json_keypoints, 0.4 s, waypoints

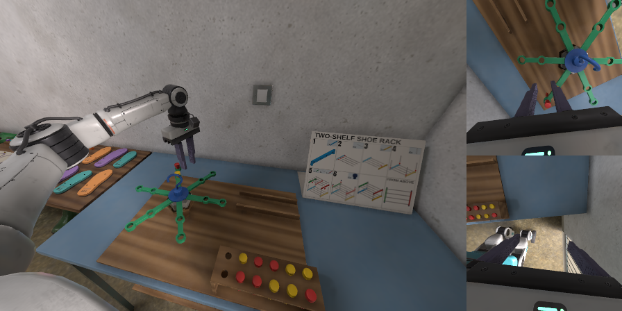R 310 -320 320, 0 0 -100, 0 -100 0, 128. L 522 426 184, 0 1 -100, -99 11 0, 36. Base. Camera 150 40 553, 75 37 -55, 44 -90 0
{"right": {"points": [309.9, -319.8, 440.0, 309.9, -245.8, 320.0, 309.9, -393.8, 320.0]}, "left": {"points": [521.8, 425.7, 303.6, 494.4, 429.6, 183.6, 550.0, 423.3, 183.7]}, "base": [0.0, 0.0, 0.000]}

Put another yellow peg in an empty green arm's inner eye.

{"right": {"points": [309.9, -320.2, 440.0, 309.9, -246.1, 320.1, 309.9, -394.1, 320.0]}, "left": {"points": [467.2, 282.2, 289.7, 440.0, 290.5, 169.8, 493.9, 275.0, 169.7]}}
